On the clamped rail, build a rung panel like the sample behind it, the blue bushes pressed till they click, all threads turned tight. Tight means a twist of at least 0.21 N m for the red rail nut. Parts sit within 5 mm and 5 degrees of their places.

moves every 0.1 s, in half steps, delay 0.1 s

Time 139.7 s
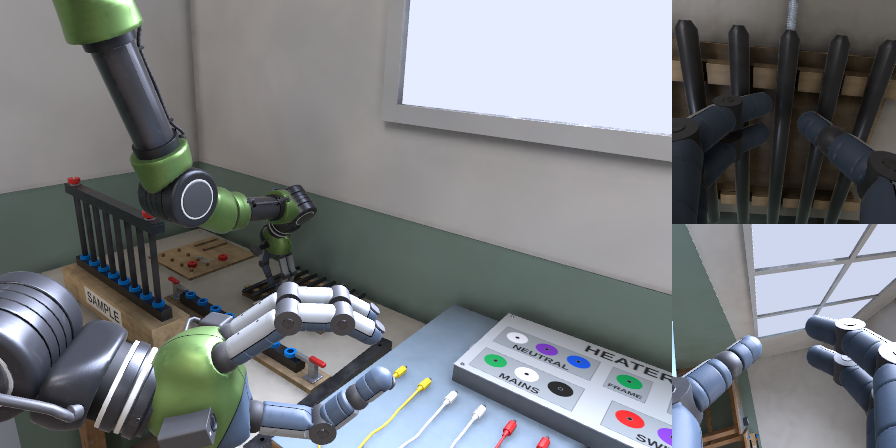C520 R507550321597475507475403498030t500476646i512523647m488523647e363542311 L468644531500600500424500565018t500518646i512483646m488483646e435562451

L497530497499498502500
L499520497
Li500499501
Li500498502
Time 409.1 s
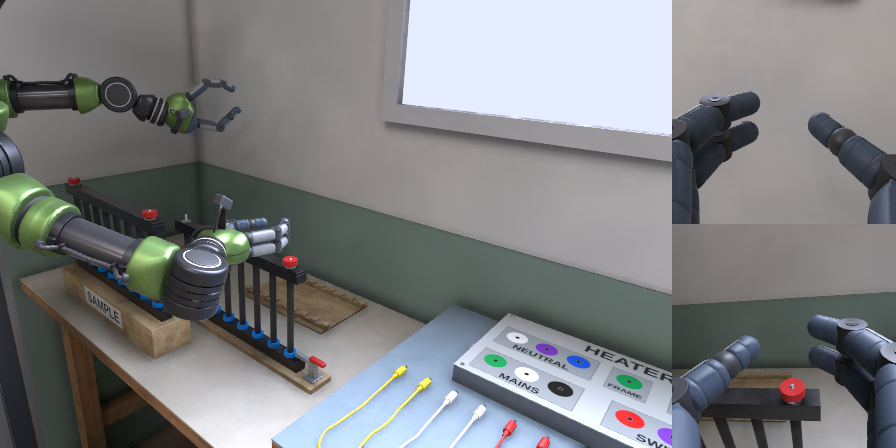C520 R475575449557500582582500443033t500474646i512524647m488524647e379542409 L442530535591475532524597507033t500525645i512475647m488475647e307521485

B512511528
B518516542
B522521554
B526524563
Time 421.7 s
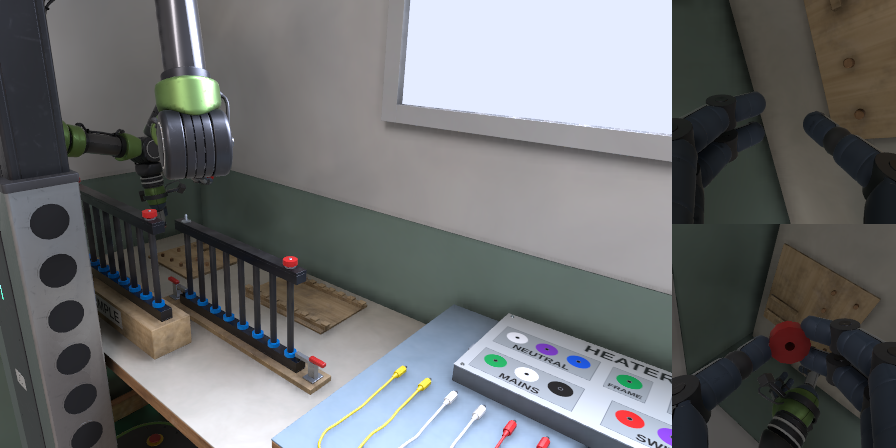C520 R422578553509584553479554418017t500484644i512520646m488517646e449536433 L373627599488584553537554424026t500522646i512479646m488479647e330540513

R485518410458486500500 L466542461466472518500
R479524417458482500500 L465538459467472520500
R476524421461480501500 L467532458467474520500
R475520423462478500500 L471526456467474520500
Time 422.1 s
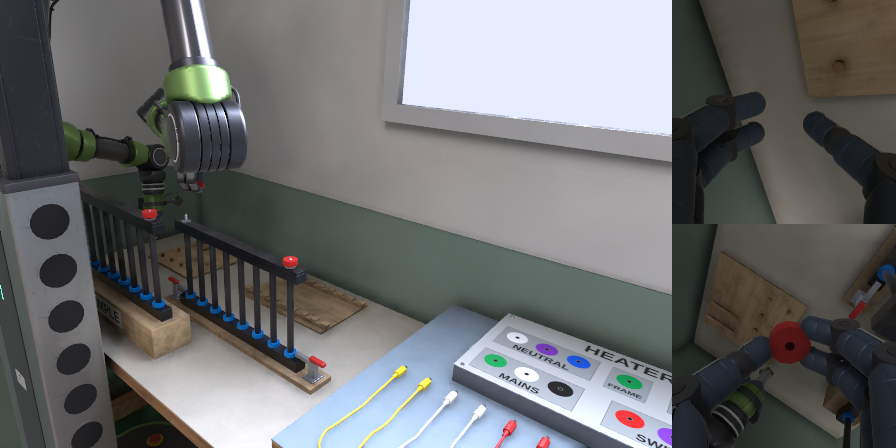C520 R419581536506595531487532406017t500484644i512520646m488517646e455532427 L366635591471590532544543421026t500522646i512479646m488479647e334542519

R475516423463476502500 L476522454468474517500
R475512423465472501500 L484520450468472517500
R475510428468472502500 L489516448467472515500
R480518443475476503500 L499512445467472515500
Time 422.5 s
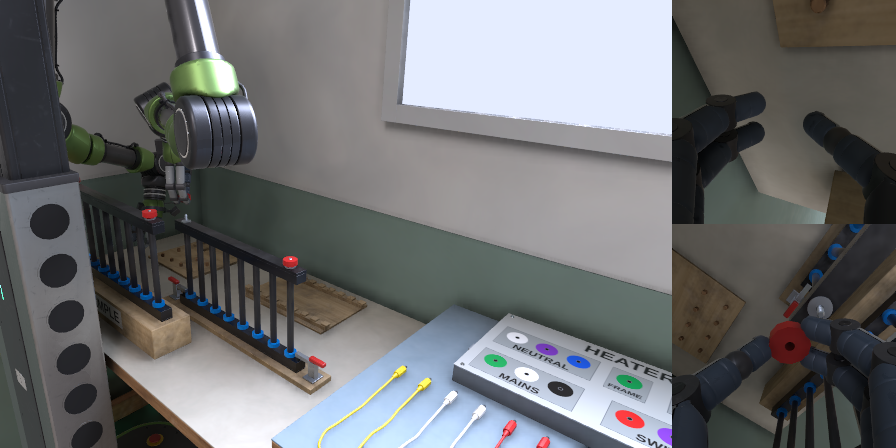C520 R415584522502599510503510401017t500484644i512520646m488517646e458530425 L362639582457590508553532422026t500522646i512479646m488479647e337544524

R487526462483484501500 L507510444467470513500
R493522479490492502500t500515494i500483494m500486495 L518508443466470512500
R496510491496496502500t500511496i500486495m500489496 L525504440465470510500
L534500440466470507500
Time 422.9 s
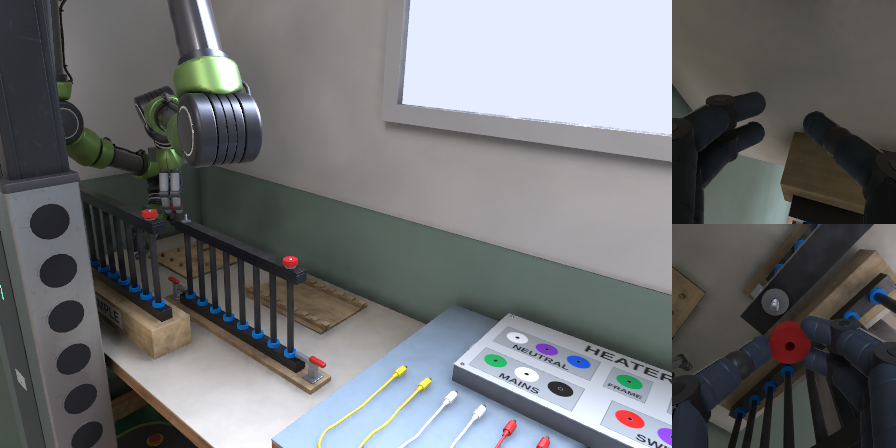C520 R412588515500600500512500401017t500484644i512520646m488517646e460529425 L364641571451585481565521427026t500522646i512479646m488479647e341545530

Rt500512496 L539496438465470505500
Ri500487495 L546492437467470504500
R498500501 L551488439467470504500
L555486439466470503500
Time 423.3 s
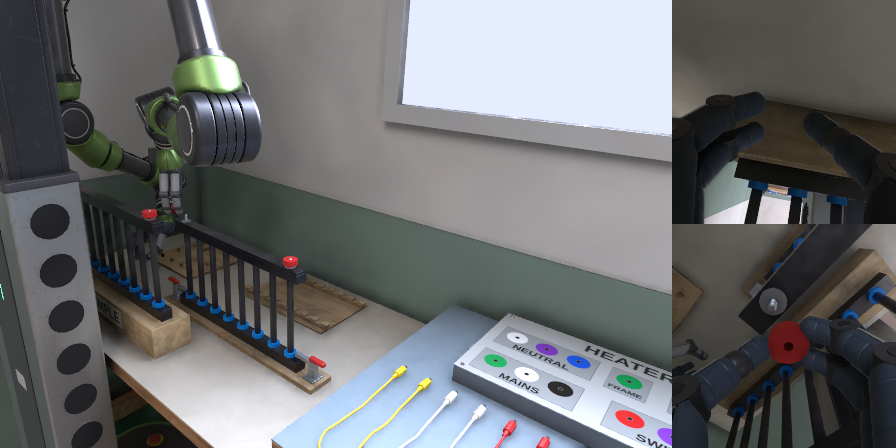C520 R412588515500600500513500401018t500483645i512519646m488517646e460529424 L371640559454576455577510437026t500522646i512479646m488479647e344545536

L561482441466468503500
L563478442466468503500
L567474445466468503500
L566470447466470503500
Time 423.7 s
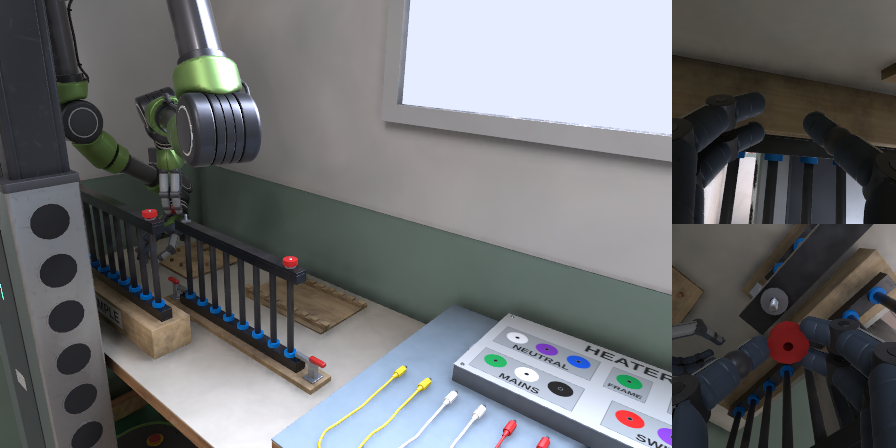C520 R412588515500600500513500401018t500483645i512519646m488517646e460529424 L383636548463563432588500452026t500522646i512479646m488479647e348545541

L567466449464470503500
L565464454465470505500
L562460458465470505500
L560458463463472506500
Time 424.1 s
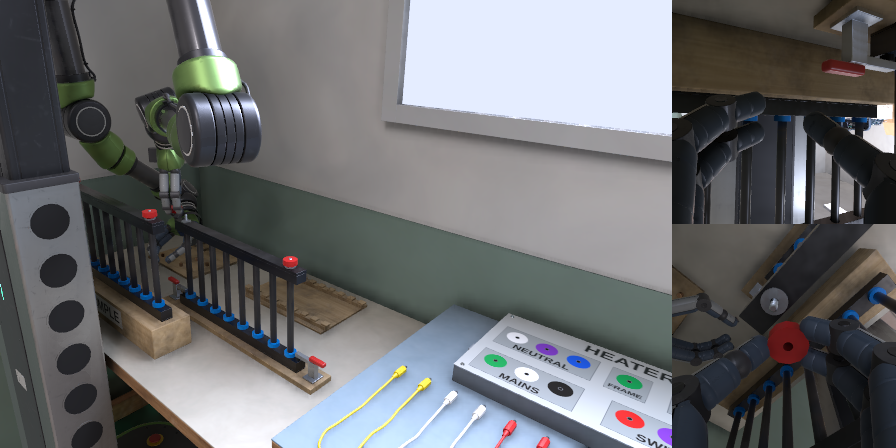C520 R412588515500600500513500401018t500483645i512519646m488517646e460529424 L395630538475545414595494469026t500522646i512479646m488479647e351545545

L559456466462474509500
L558454473462474509500
L557452476463474511500
L555452481463476511500
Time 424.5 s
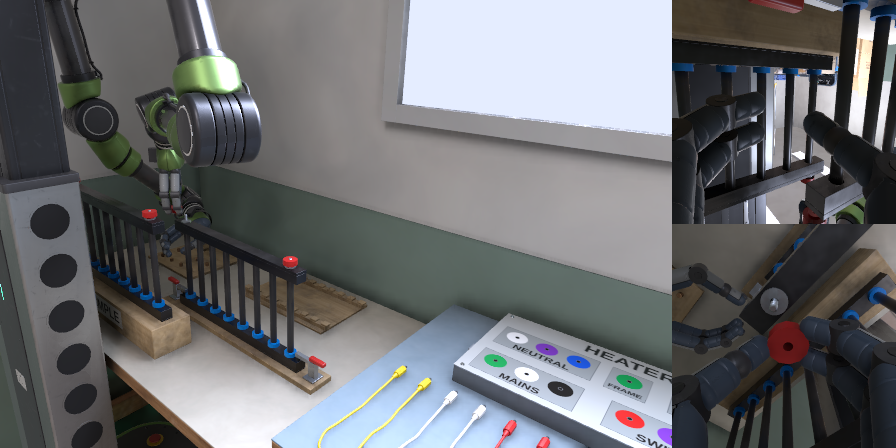C520 R412588515500600500513500401018t500483645i512519646m488517646e460529424 L407621532488523403599494487026t500522646i512479646m488479647e355545548

L552454480465478510500
L539464466473482508500
L525476453481488507500
L508488461
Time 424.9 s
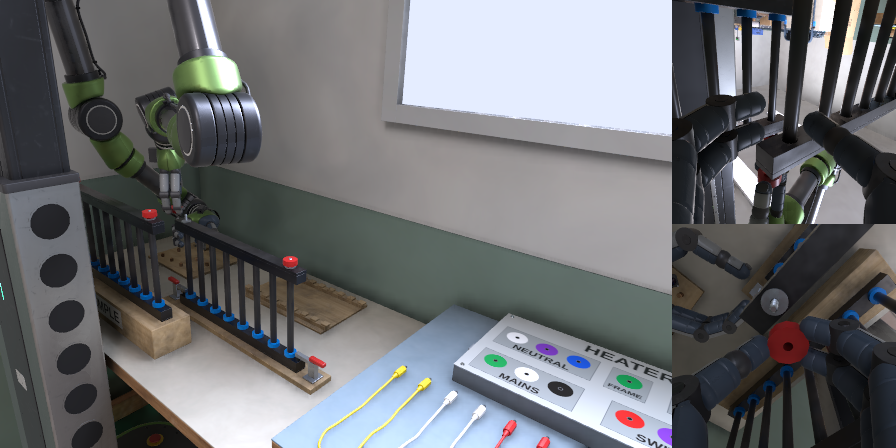C520 R412588515500600500513500401018t500483645i512519646m488517646e460529424 L416613527500503400600499500026t500522646i512479646m488479647e357544549

hold
hold
hold
L500500500
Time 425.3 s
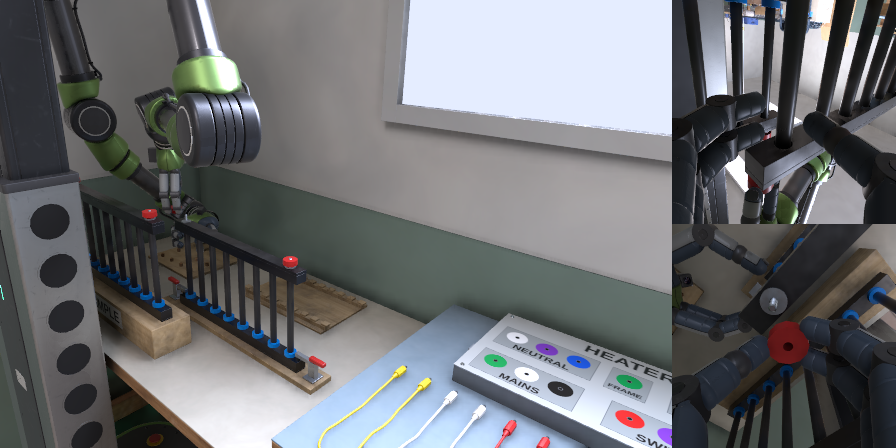C520 R412588515500600500513500401018t500483645i512519646m488517646e460529424 L417612524501500400600500501026t500522646i512479646m488479647e355545547

hold
hold
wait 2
R497500499
hold
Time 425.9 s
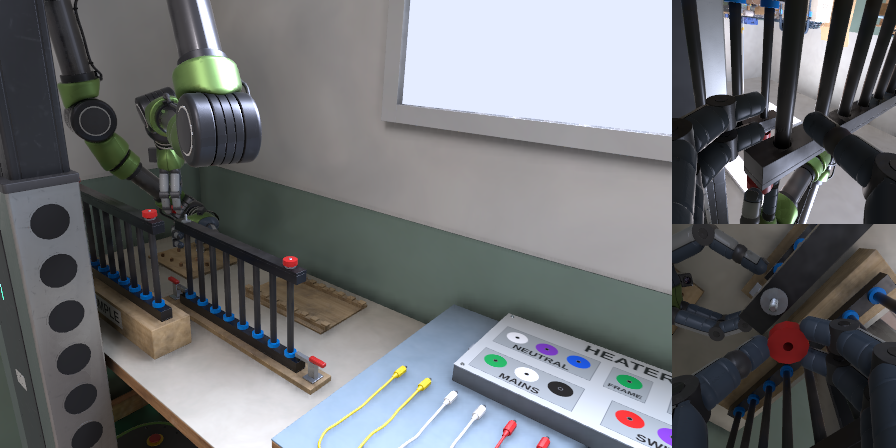C520 R412588515500600500513500401018t500483645i512519646m488517646e460529424 L417612524501500400600500501026t500522646i512479646m488479647e355545547

hold
R508500507496500500500 L498500481499500498500
R518500514493500499500 L497500466
R523502516490502498500 L496500467
R519504513 L496498482500498500500
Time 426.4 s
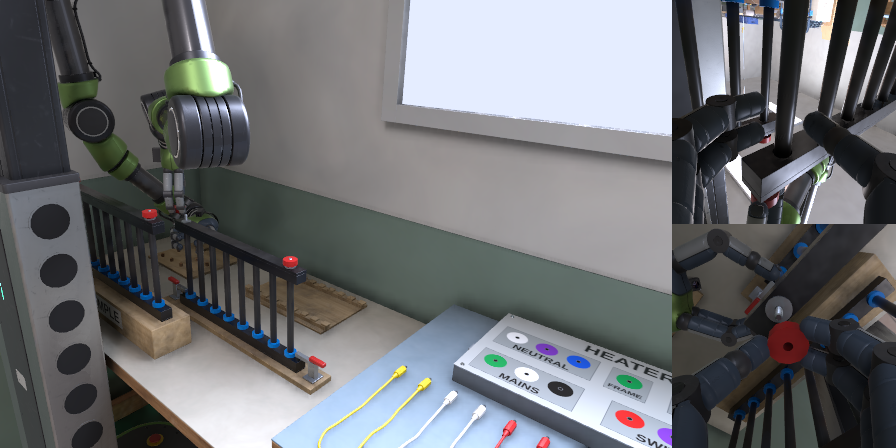C520 R415588517500600497513497401018t500483645i512519646m488517646e456530424 L417612520501500400600500501026t500522646i512479646m488479647e354545546

R511504508495500498500
hold
hold
hold
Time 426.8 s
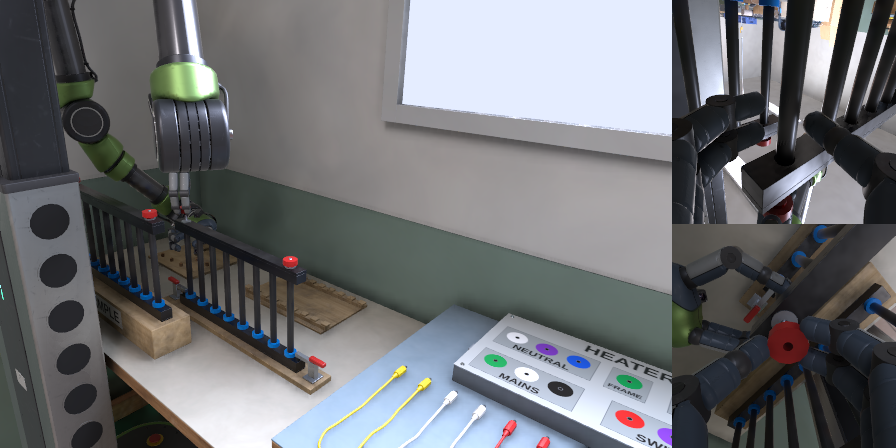C520 R416589518501600494512494401018t500483645i512519646m488517646e450532424 L417612519502500400600500502026t500522646i512479646m488479647e353545544

hold
hold
R500502500
R500504500501502502500
R502506499
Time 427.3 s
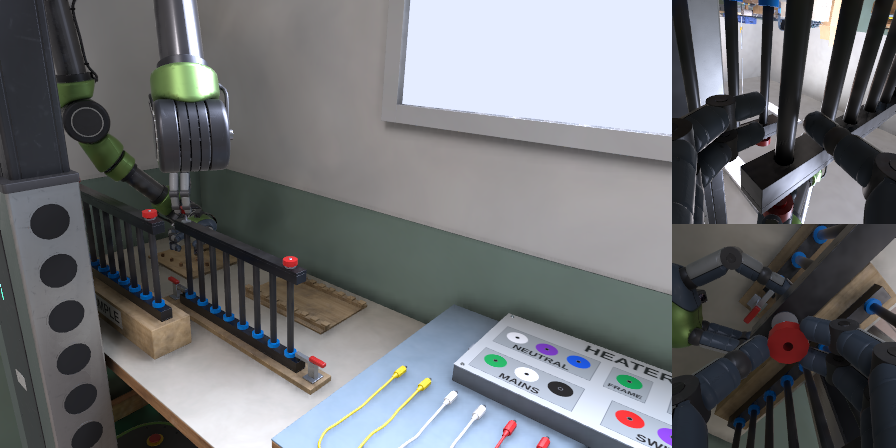C520 R417589518501600494512494401018t500483645i512519646m488517646e450532424 L417612519502500400600500502026t500522646i512479646m488479647e353545544

R499508498
R499510498
R497512499
R500512500
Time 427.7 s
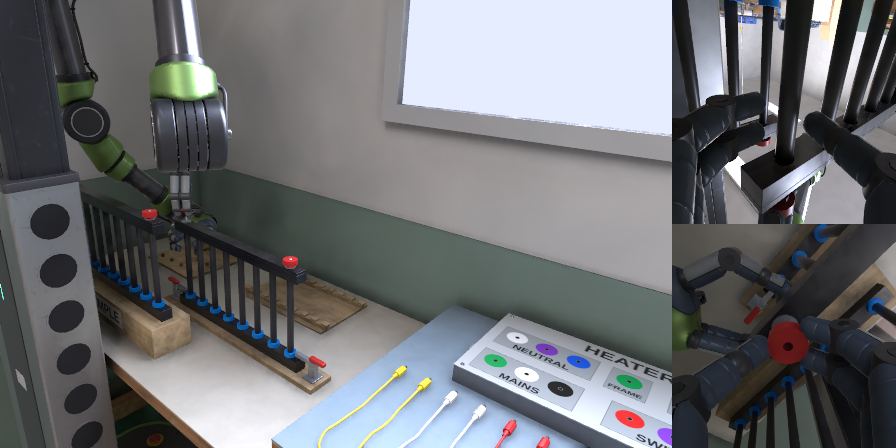C520 R417591518500600494511494401018t500483645i512519646m488517646e450531423 L417612519502500400600500502026t500522646i512479646m488479647e353545544

R498512501
R498512501
R497510499
hold
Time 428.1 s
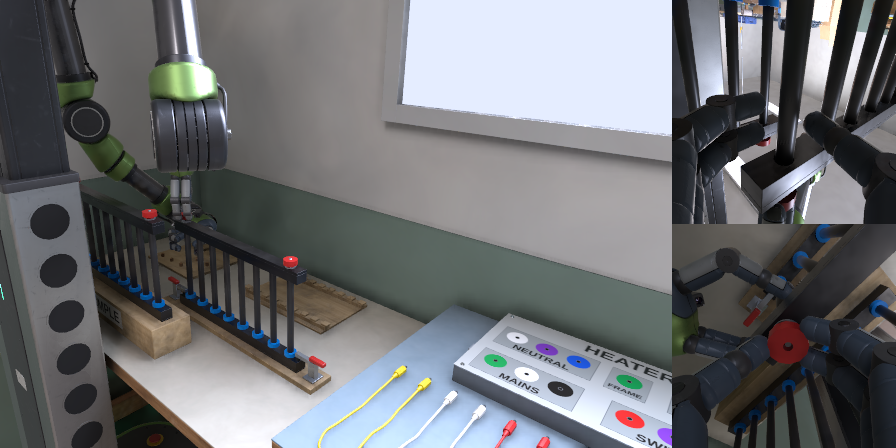C520 R417593518500600494511494401018t500483645i512519646m488517646e449531423 L417612519502500400600500502026t500522646i512479646m488479647e353545544

R499502498
Rt500515494i500486495m500489496
Rt500518493i500484494m500487495
Rt500519492i500483494m500485495 Lt500499500m500501500
Rt500522490i500480492m500483493 Lt500495500i500504500m500505500
Rm500482493
Rt500522490i500479492 Lt500495500i500504500m500505500
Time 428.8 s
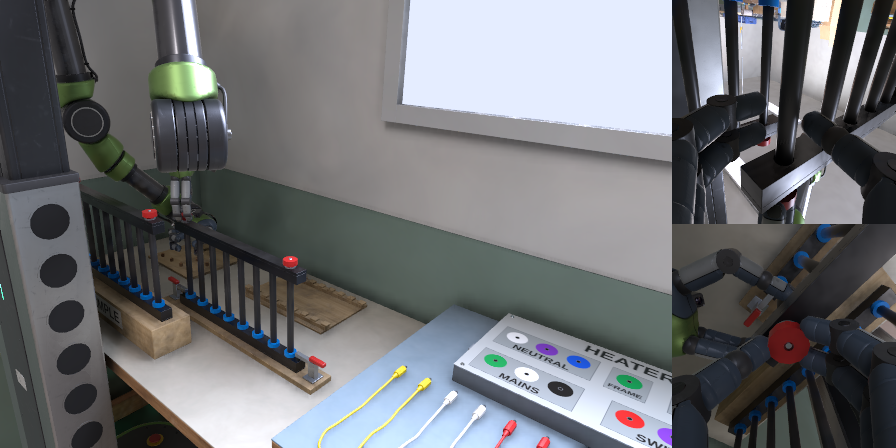C520 R417593518500600495512495401017t500484644i512519646m488517646e450531423 L417612519502500400600500502021t500520646i512481646m488482647e353545544

Lt500494500i500504500m500505500
Lt500499500i500504500m500505500
Li500504500m500505500
Li500505500m500505500
